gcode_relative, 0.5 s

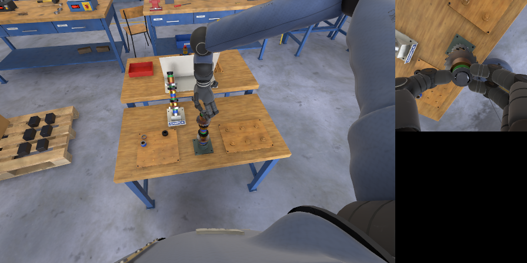R 711 -159 304, 0 -3 -100, -89 -46 2, 27, tips 0 -26 159, 15 23 160, -15 24 160. Base. Head -11 52. Camera 132 -20 930, 60 -11 -79, -18 -98 0

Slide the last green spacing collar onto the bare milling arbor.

G91 G1 X0.2 Y0.0 Z-0.4 A0.0 B0.0 C0.0 S38.5
M100 (thumb) 0.0 -7.5 0.3
M100 (index) 0.0 9.4 0.9
M100 (middle) 0.0 9.4 1.8
